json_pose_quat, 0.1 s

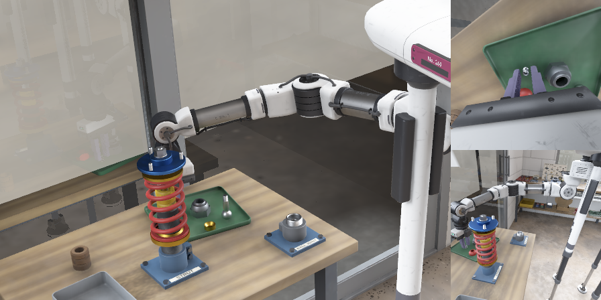R 672 486 27, 1 0 -100, 0 -100 0, 22. Base. Camera -935 875 991, 85 -28 -44, -35 -93 -7
{"arm": {"position": [0.672, 0.486, 0.027], "rotation": [0.001, -1.000, 0.000, -0.003], "gripper": 0.022}, "base": [0.000, 0.000, 0.000]}

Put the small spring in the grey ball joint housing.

{"arm": {"gripper": 0.009}}
